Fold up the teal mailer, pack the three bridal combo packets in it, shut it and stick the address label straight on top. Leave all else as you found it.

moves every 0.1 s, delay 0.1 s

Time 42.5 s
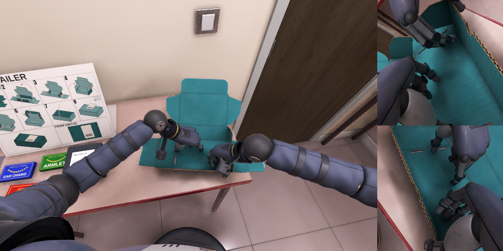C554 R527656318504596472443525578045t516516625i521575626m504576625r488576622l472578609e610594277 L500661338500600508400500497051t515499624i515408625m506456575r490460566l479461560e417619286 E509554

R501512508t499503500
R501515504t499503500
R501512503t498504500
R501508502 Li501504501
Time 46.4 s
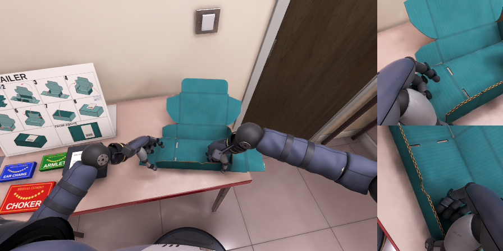C554 R526659322507594467443531576042t515518624i521576625m504574625r488576621l472578609e607594281 L473654329557582489482500402052t515499625i516408625m506456575r490460566l479461560e403621240 E509554

L511503525500493500500
L515501523500494501500
R501508501 L522501515500494501500
L528500507500496500500t501497500
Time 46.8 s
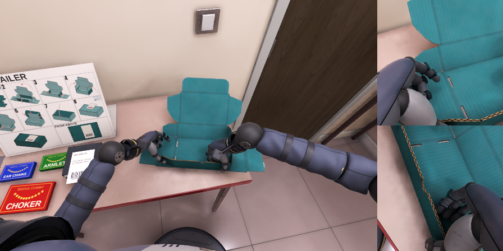C554 R527659322507594467443531576042t515518624i521575625m504576625r487577621l472578609e607594281 L479655337557582496492500400054t514501624i516408625m506456575r490460566l479461560e415627242 E509554

L531500501500500500500
Rt499500501m500516504r499507502 L534501495500507500500t505497500
Rr499506502 L533502493500510499500t509498500
L520502495t508502500
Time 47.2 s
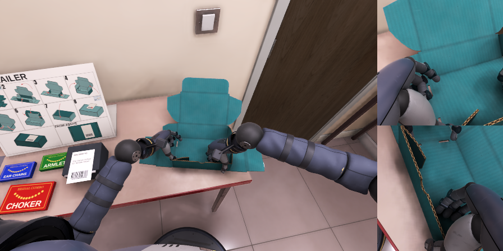C554 R526659322507594467443530576044t515517625i521575625m504576625r487578622l472578609e607594281 L491655337557582494488501401048t512495624i516408625m506456575r490460566l479461560e423630245 E509554

Rr500505501 L501501500499500500500t506503500
Rt498504499 L479501504499493500500t505505500
Rm500515503 L461501507500490500500t503506500
Rt498504499m500515503r499504501 L451501508500493500500t500506500
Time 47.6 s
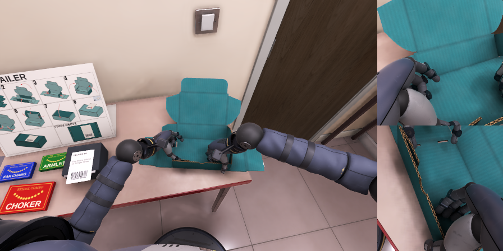C554 R526658322506594468443530576044t515517625i521575625m504576625r487578622l472578609e607594281 L488655337557582495491500400049t519496624i516408625m506456575r490460566l479461560e423630246 E509554

L451502511500499500500t499504500
L456503521500504500500t497500500
Rr500503500 L464505530499508500500t497498500e470486530
L474506532499509500500
